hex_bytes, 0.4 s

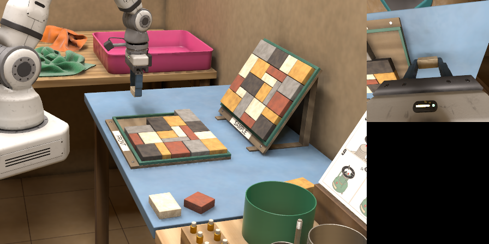R -120 586 1734, 0 100 1, -32 -1 95, 50. Camera 661, 2 37 93, 100 -5 0

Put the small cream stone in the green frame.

8833648308008008009FB
